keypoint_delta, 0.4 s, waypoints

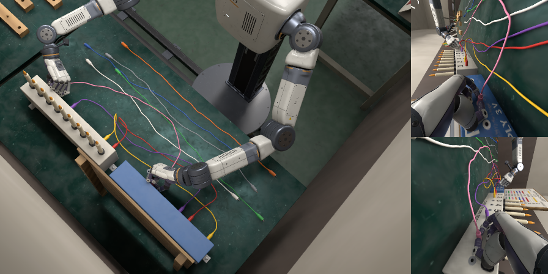R -457 1443 701, -41 70 -59, 82 0 -57, 1, tips 20 35 106, 19 58 108, 7 46 63, -10 43 56, -22 42 51. L -71 1442 347, -55 70 -46, 65 0 -76, 1, tips 21 -35 106, 20 -58 108, 7 -45 62, -10 -43 56, -22 -42 51. Base. Camera 1490, 8 93 35, 100 -9 0

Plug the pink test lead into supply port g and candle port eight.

R501498501504500497496500503t500499500i500501500m500500500r500500500l500500500 L501498501497500504503500497t500501500i499499500m500500501r500500500l500500500 B500500500
